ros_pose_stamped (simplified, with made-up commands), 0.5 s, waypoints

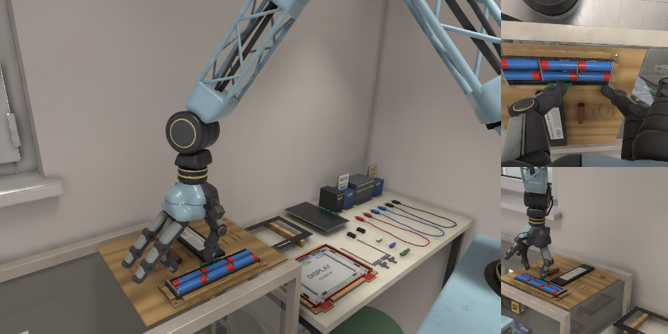R 626 176 55, 1 7 -100, 15 99 7, 61, tips 0 -44 177, 30 125 157, 0 41 178, -30 125 157. Camera 106 544 465, 65 -69 -31, -73 -69 1
pose: {position: {x: 0.6262, y: 0.1763, z: 0.0553}, orientation: {x: 0.074, y: 0.997, z: 0.035, w: 0.000}}
gripper: {position: 0.0615}
thumb: {thumb_x: 0.0000, thumb_y: -0.0441, thumb_z: 0.1765}
index: {index_x: 0.0303, index_y: 0.1247, index_z: 0.1567}
middle: {middle_x: 0.0000, middle_y: 0.0407, middle_z: 0.1784}
ring: {ring_x: -0.0303, ring_y: 0.1247, ring_z: 0.1567}

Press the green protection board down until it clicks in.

pose: {position: {x: 0.6255, y: 0.1777, z: 0.0413}, orientation: {x: 0.073, y: 0.997, z: 0.037, w: 0.000}}
gripper: {position: 0.0606}
thumb: {thumb_x: 0.0000, thumb_y: -0.0424, thumb_z: 0.1761}
index: {index_x: 0.0303, index_y: 0.1240, index_z: 0.1573}
middle: {middle_x: 0.0000, middle_y: 0.0408, middle_z: 0.1784}
ring: {ring_x: -0.0303, ring_y: 0.1240, ring_z: 0.1573}
